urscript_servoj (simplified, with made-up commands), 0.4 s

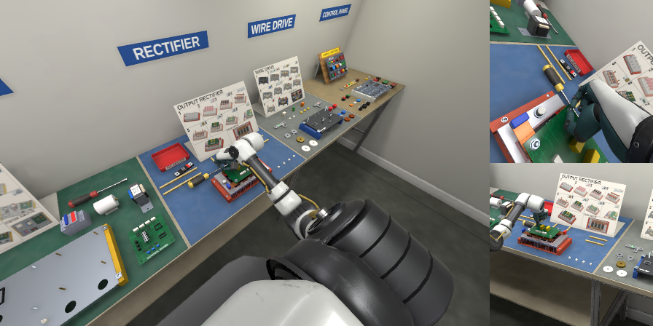R joints 13 25 99 42 -72 -23, 509 -310 80, 8 3 -100, 89 45 8, 1, tips 18 34 106, 19 57 108, 7 44 69, -10 40 62, -22 40 56. Torso joints 447. Base. Head -39 48. Camera 52 -55 698, 52 -42 -75, -63 -77 0
servoj([0.2197, 0.4364, 1.7218, 0.7269, -1.2503, -0.4031])
rq_move(253)
set_thumb([0.018, 0.034, 0.106])
set_index([0.019, 0.057, 0.108])
set_middle([0.007, 0.044, 0.069])
set_ring([-0.010, 0.040, 0.062])
set_little([-0.022, 0.040, 0.056])
set_torso([0.447])
set_base([0.000, 0.000, 0.0000])
set_head([-0.6853, 0.8384])

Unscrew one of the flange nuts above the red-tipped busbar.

servoj([0.3591, 0.4950, 1.5351, 1.0607, -1.4302, -0.8750])
rq_move(255)
set_thumb([0.018, 0.037, 0.105])
set_index([0.020, 0.052, 0.106])
set_middle([0.007, 0.044, 0.070])
set_little([-0.021, 0.040, 0.056])
set_base([0.000, 0.000, -0.0001])
